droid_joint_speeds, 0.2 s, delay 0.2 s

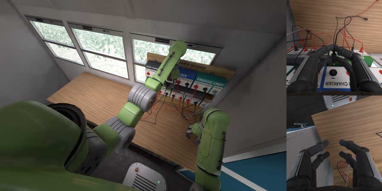R joints -4 -35 76 76 109 160 36, 413 -178 222, 1 0 -100, 24 97 0, 26, tips 19 -21 147, 18 21 147, -18 21 147, -18 -21 146. L joints -13 40 59 15 64 -152 -14, 630 72 379, 0 0 -100, 1 100 0, 0, tips 18 3 145, 18 -6 146, -18 -11 145, -18 10 145. Torso joints 778. Base. Camera 105 30 861, 59 26 -76, 40 -92 0

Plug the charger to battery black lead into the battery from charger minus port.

[0.00, -0.01, 0.01, 0.01, 0.00, 0.00, 0.00, 0.79, 0.000, 0.000, 0.000, 0.000, 0.000, 0.000, 0.000, 0.000, 0.000, 0.000, 0.000, 0.000, 0.00, -0.02, 0.03, 0.00, 0.01, -0.01, 0.01, 1.00, 0.000, 0.000, 0.000, 0.000, 0.000, 0.000, 0.000, 0.000, 0.000, 0.000, 0.000, 0.000, 0.000, 0.000, 0.000, 0.00]
